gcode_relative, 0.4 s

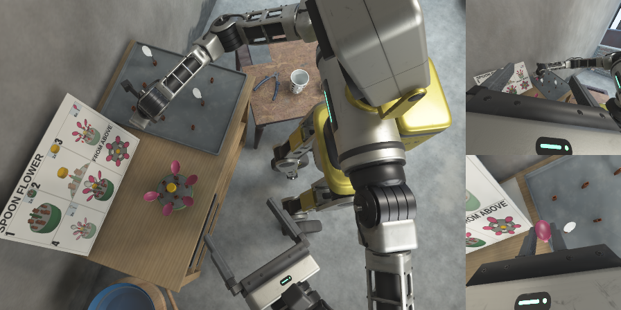R 594 -184 139, 39 -26 -88, -57 -82 0, 27. L 332 233 578, 43 -89 -16, -90 -40 -19, 110. Base. Camera 356 283 1113, -4 -29 -96, -99 12 0

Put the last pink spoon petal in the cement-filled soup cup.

T1 G91 G1 X-14.3 Y86.1 Z12.4 A-0.5 B-0.4 C-4.9 S1.3
